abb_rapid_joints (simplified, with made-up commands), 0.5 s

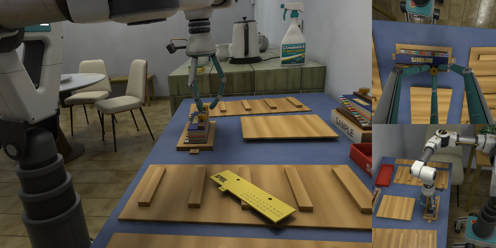R joints 100 -1 -88 83 -88 92 -166, 447 196 881, 0 0 -100, 34 94 0, 27, tips 0 -20 199, 17 9 200, -17 11 199. Torso joints 253. Camera 606 -539 1084, -27 91 -32, 96 26 -8
MoveAbsJ [99.6,-1.3,-87.8,82.9,-88.1,92.3,-166.2], v10, fine, tool0;
g_MoveTo 26.6;
Set_thumb [0.0,-19.5,199.2];
Set_index [17.2,9.3,199.6];
Set_middle [-16.7,11.0,199.4];
Set_torso [253.2];

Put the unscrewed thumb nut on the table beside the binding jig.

MoveAbsJ [99.9,-1.1,-88.1,83.1,-87.7,91.9,-119.9], v10, fine, tool0;
g_MoveTo 29.8;
Set_thumb [0.0,-21.4,199.2];
Set_index [17.8,10.0,199.6];
Set_middle [-18.5,10.9,199.4];
